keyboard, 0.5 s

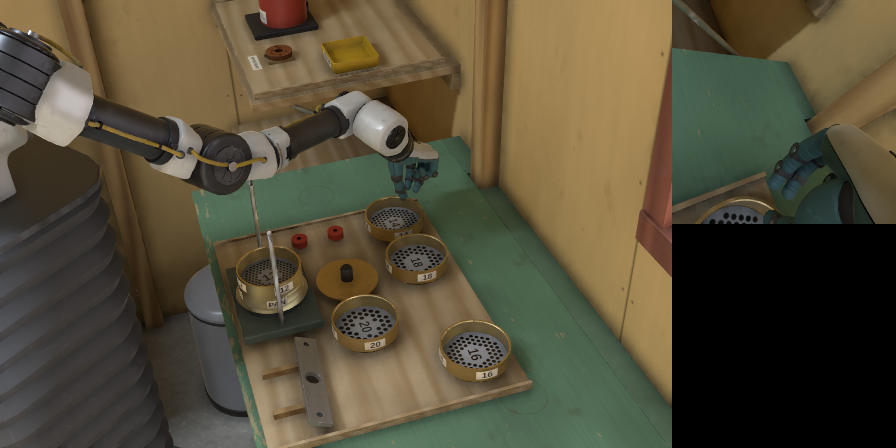R 71 954 1376, 0 100 0, 57 0 82, 16, tips 15 31 124, 24 62 125, 6 62 125, -10 40 66, -21 39 60. Base. Camera 1820, -4 60 80, 100 7 0

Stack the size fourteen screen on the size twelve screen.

> f26 x16 thumb 0 8 0 index -1 -10 0 middle 0 -10 0
